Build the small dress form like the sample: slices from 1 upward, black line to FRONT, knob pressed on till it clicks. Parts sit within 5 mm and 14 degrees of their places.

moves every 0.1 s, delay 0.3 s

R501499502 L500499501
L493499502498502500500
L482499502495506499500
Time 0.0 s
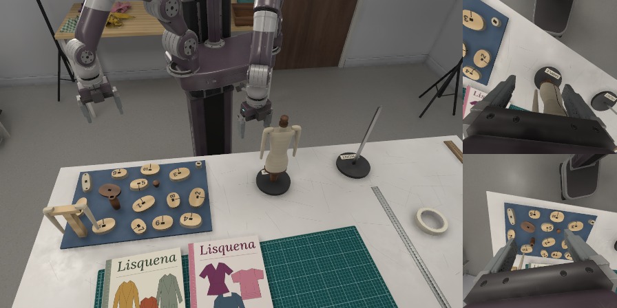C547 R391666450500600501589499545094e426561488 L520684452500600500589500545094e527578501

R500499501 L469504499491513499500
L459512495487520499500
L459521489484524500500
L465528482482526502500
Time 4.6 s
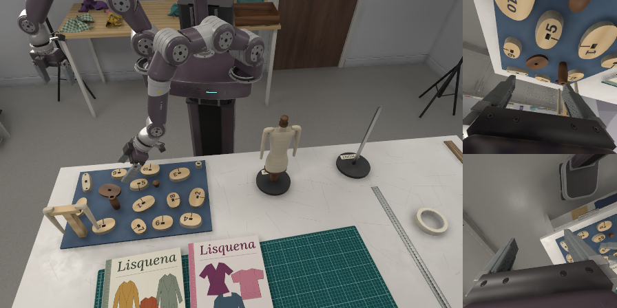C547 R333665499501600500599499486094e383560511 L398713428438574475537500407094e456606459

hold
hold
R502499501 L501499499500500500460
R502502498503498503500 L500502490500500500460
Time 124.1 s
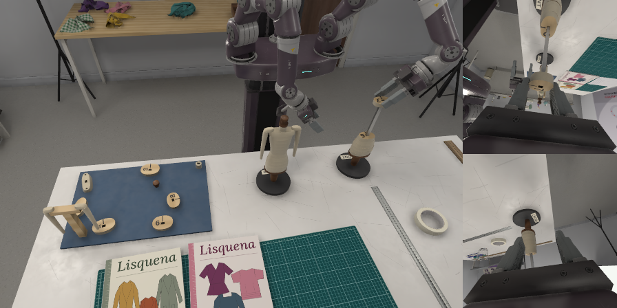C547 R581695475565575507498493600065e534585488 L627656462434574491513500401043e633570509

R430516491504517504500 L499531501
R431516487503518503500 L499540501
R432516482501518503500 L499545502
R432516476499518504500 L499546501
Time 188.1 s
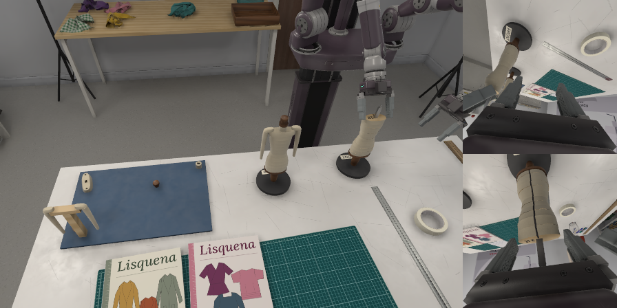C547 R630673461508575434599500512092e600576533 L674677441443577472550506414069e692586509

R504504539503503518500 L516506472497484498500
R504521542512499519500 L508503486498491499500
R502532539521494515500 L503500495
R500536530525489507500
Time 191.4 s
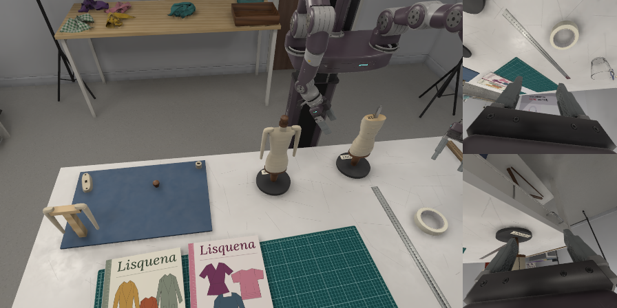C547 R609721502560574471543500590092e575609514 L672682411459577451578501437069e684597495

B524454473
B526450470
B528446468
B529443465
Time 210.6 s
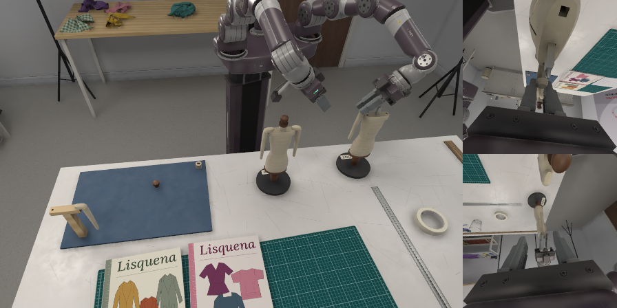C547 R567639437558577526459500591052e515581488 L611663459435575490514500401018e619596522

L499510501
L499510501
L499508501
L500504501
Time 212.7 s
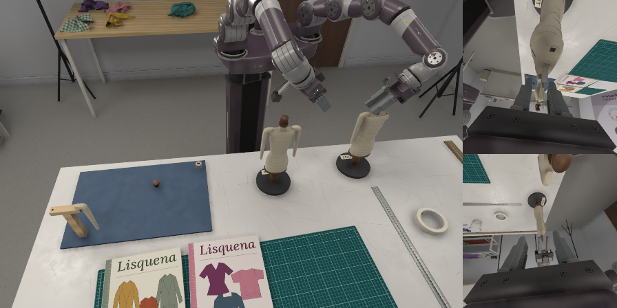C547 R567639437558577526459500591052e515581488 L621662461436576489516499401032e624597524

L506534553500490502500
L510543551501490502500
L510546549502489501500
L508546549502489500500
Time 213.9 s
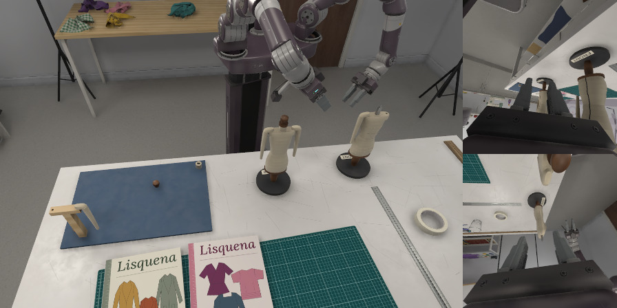C547 R567639437558577526459500591052e515581487 L625701517442572461555499416032e643593550

L502521525502494498500
L501511512
L500503504
hold
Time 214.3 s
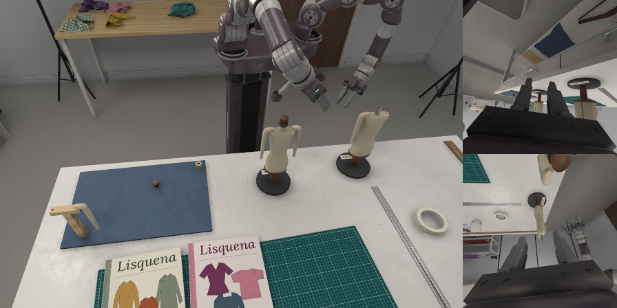C547 R568639437558577526459500591052e515582487 L628717535449573455567500425032e654606563

hold
hold
hold
R498499501
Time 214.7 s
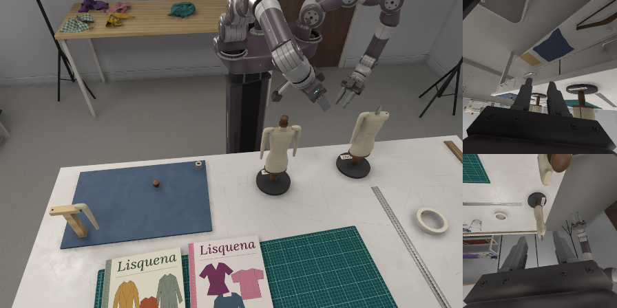C547 R567639437558577526459500591052e516582487 L628720538451574454569500427032e655608565

R497499501 L499499500
hold
hold
hold
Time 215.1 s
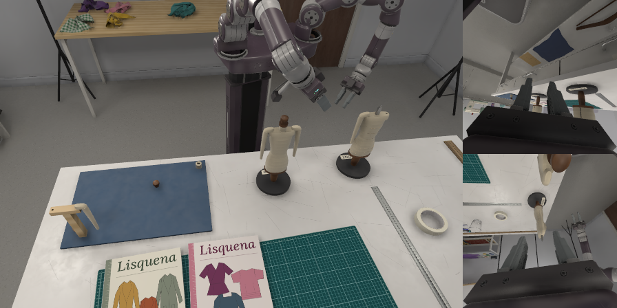C547 R567639437558577526459500591052e515582487 L628720538451574454568500427032e655608565

hold
B500496499
B501490497
B502482495
B503474493
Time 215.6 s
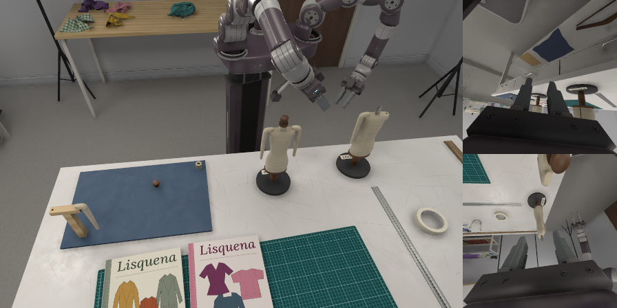C547 R567639437558577526459500591052e515581487 L628720538451574454568500427032e655608565

B503466491
B504459489
B504453487
B505448486
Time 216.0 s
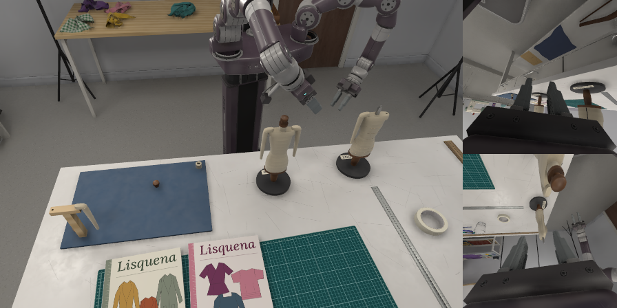C547 R558639433558577525460500592052e508582484 L621720532450574455567500426032e649608560

B505443484
B506438483
B506433481
L497499500 B506430481
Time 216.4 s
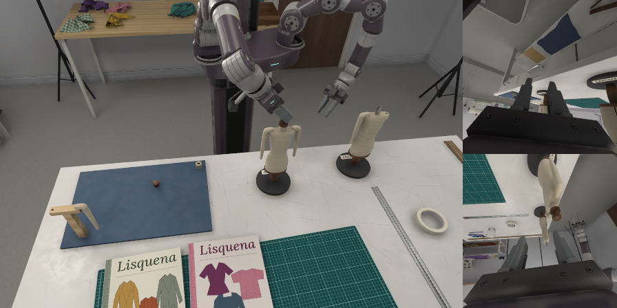C547 R534639423559577523464500593052e488582477 L601720520449574457564500423032e631608547

B506427480
B506426480
B506425479
B506425479
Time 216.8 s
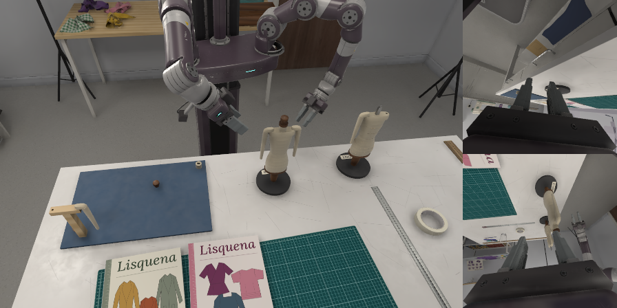C547 R501639409560577520469500595052e459582466 L572720503446574460560500420032e605608530

B506425479
B506427480
B506430481
B506433481
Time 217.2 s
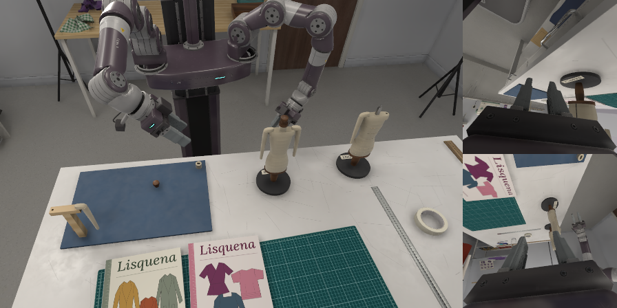C547 R463639398562577516475500597052e424581457 L540720486444574463555500417032e575608511

B506436482
B505441484
B505446485
B504453487
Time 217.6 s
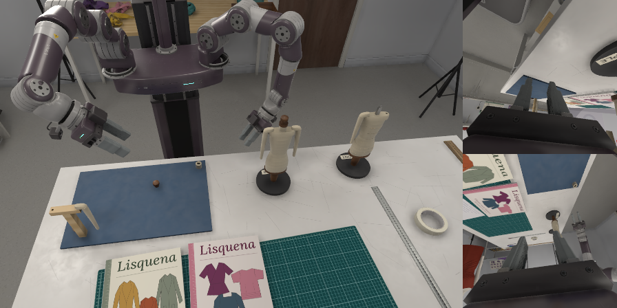C547 R426639388563577513480500598052e391581450 L508720473442574466550500414032e545608495

B504458488
B503465490
B503473492
B502480495
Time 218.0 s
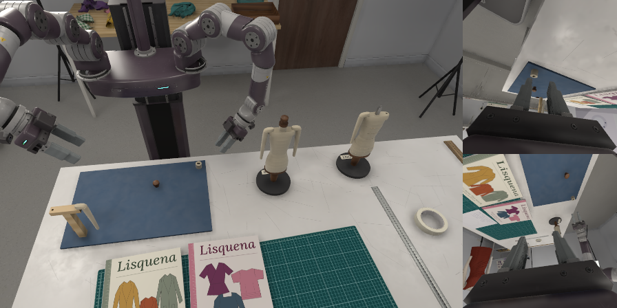C547 R399639383563577510484500599052e366581445 L485720464441575469547500412032e521608484

B501488497
B500495499
hold
hold
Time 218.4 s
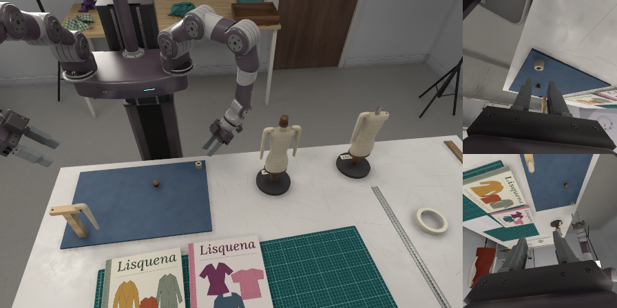C547 R386639381563577509486500599052e352581444 L473720460440575470545500411032e508608479

hold
hold
hold
hold
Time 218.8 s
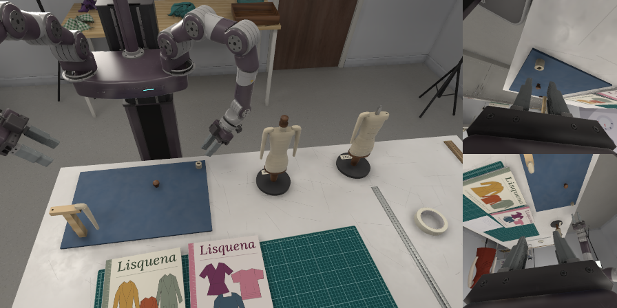C547 R386639381563577509486500599052e350581443 L473720460440574470545500411032e506608478

hold
hold
R498511501500500500484 L495507500500500500509
R497525500 L490514500
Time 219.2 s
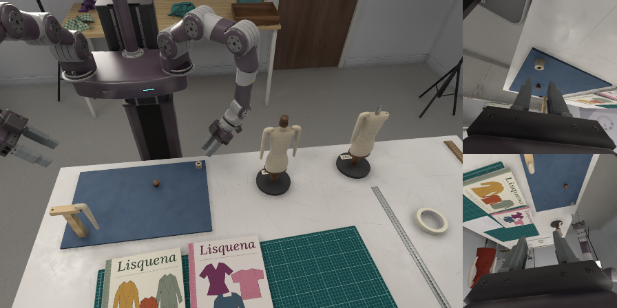C547 R386639381563577509486500599052e350582443 L473720460440574470545500411032e506608478

R495542499 L487516499
R493554499501500500500 L489514499
R492563500 L493509500
R493565500
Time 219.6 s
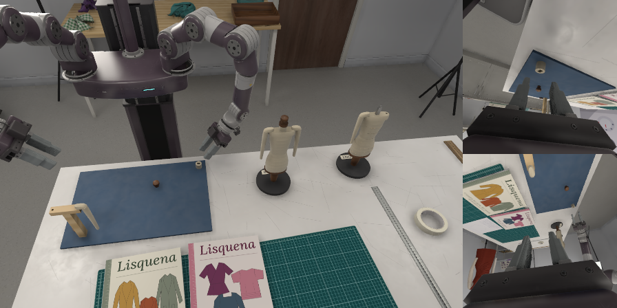C547 R385646380563577509486500599036e350583442 L470724459440574470545500411041e506611477

R493563501499500500500
R494558502
R495545502
R496532501499501501500
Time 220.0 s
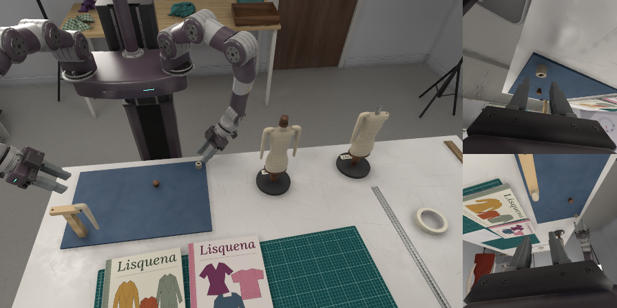C547 R383672380563577510486498599036e349594436 L468727459440574470545500411041e505615475

R498515500
hold
hold
hold
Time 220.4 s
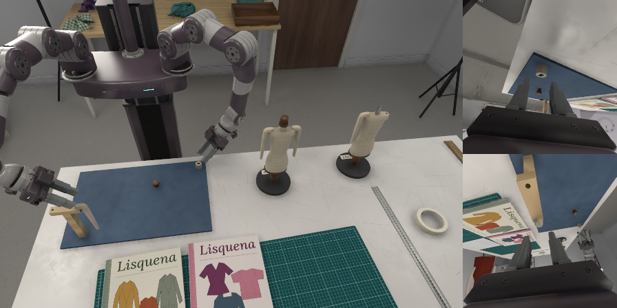C547 R381690380563577509486499599036e347605432 L468727459440574470545500411041e505615475

hold
R499499501
hold
R499499501
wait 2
R503505502
R508511503 L498501500
R511517504 L494508497
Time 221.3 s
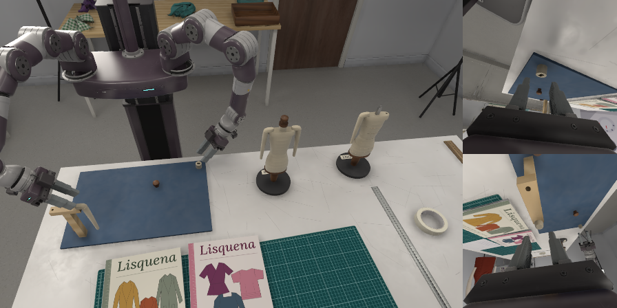C547 R381690380563577509486500599036e348606432 L468727459440574470545500411041e505615475

R511518504499500499500 L489517495
R510517503 L486521494500499500500
R508513502 L487519495
R504507502 L492511497499499499500
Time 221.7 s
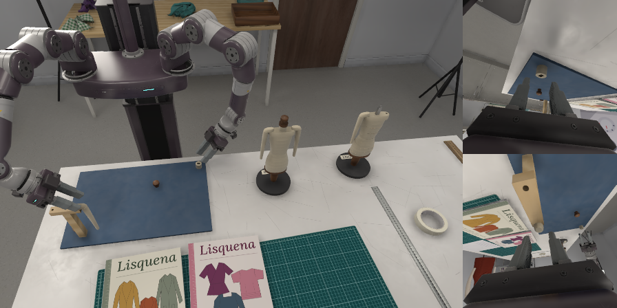C547 R384694381563577509486500599036e349608431 L467728458440574470545500411041e505616474

R500501502500501500464 L496503500499500499460
L499499501
R499499501500500500500 L500499501
hold
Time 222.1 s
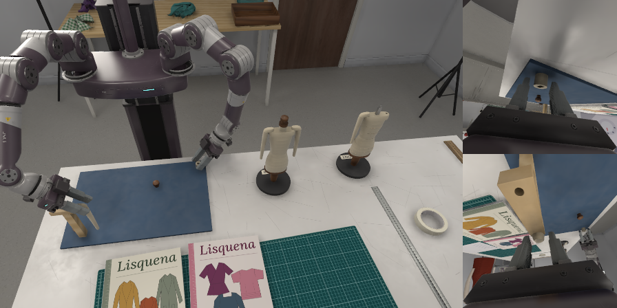C547 R388700381563577509486500599036e351612430 L463736456440574470545500411041e502624470

R499497501 L500497501
R499489501 L500488501
R500480501 L499475500
R505475502500500498500 L498459500500502501500
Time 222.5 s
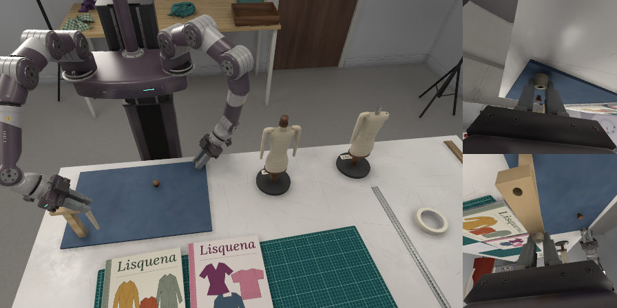C547 R388700381563577508487500599018e351612430 L463736456441574469545499411024e502624470

R509472503501500496500 L497445500500504502500
R510463503502499494500 L496437499500506502500
R507453502502499494500 L494433499500508502500
R501443500501499495500 L493432499500509502500
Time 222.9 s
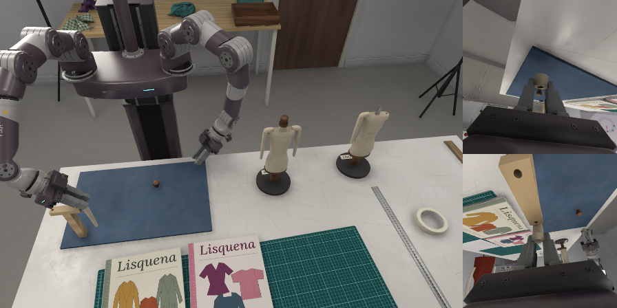C547 R388693381564576508487500599018e351607432 L463726456441575470545499411024e501615471

R493440500 L492432499499509502500
R483444500499500501500 L492432499499509502500
R476454499499500504500 L492432500500509502500
R475469499499500506500 L492432500500509501500
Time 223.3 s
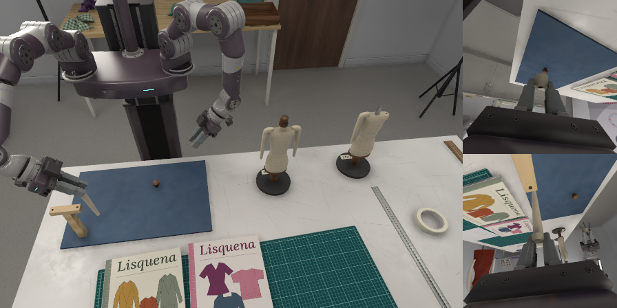C547 R391676382569571510486499599018e351598435 L461700455437574475536500407024e493589475

R478483498499500506500 L492434500500509501500
R486493499499500504500 L493437501501509500500
L494441502501508500500
L496454502500506500500
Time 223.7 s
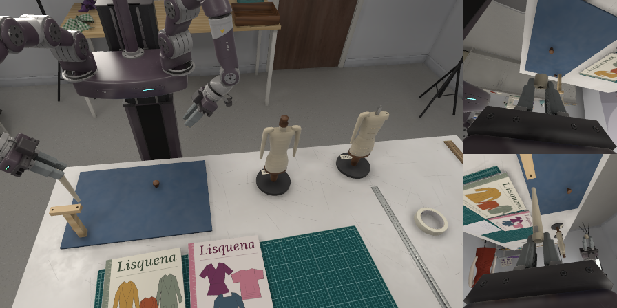C547 R383656381566575509487500599018e348588440 L458672454435574482525499403024e477567485

L497468502500504501500
L498483501
hold
L500499501500500500500
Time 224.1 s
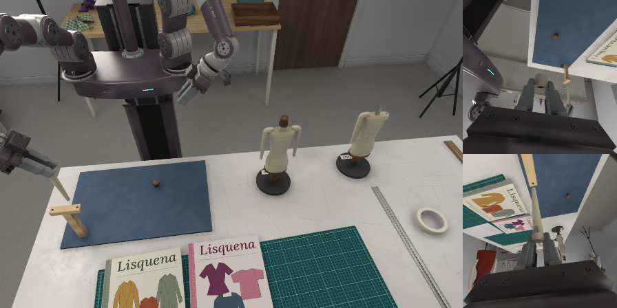C547 R380655380563577508486500599018e347587440 L456649455434575489515499401024e464556497

R500499501
hold
hold
R500499502
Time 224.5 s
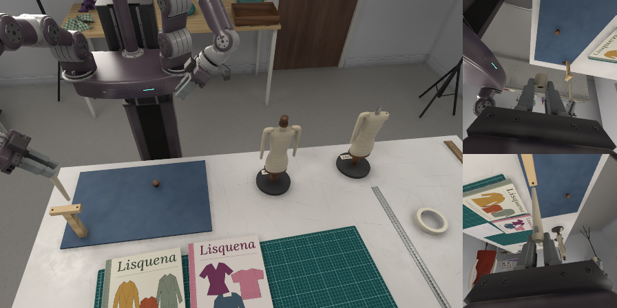C547 R380655380563577508486500599018e347587440 L456645455433574491514500401024e462555499

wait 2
L507497495
L515494487
L526491478
R501499501 L534489471500500500500
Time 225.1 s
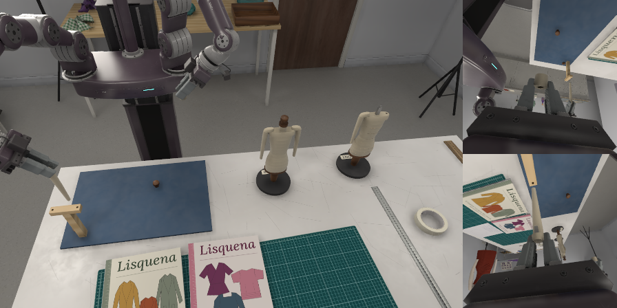C547 R380655380563577508486500599018e347587440 L456645455434574491514500401024e462555499

L538487468
L536488469
L527490476
L518493484
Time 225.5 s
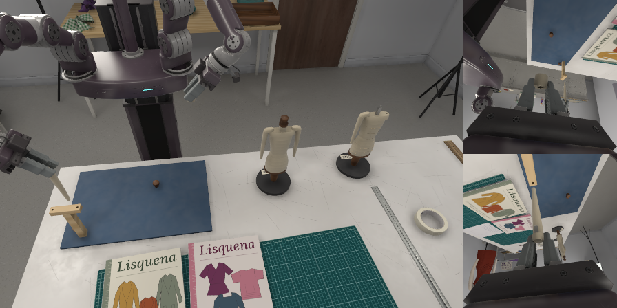C547 R380655380563577508487500599018e347587440 L465642446434574491513500401024e468558493

L508496493
L502498499
hold
hold
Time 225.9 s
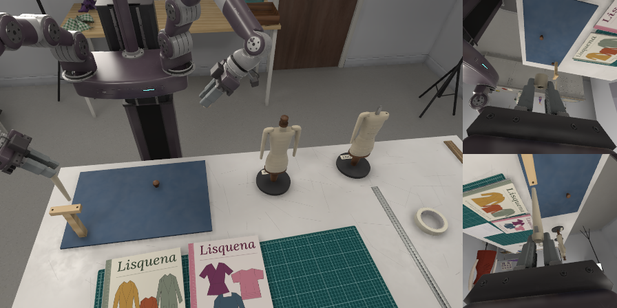C547 R380655380563577508487500599018e347587440 L478638436434574491513500401024e475563486

hold
B501504502
B503511506
B506519511
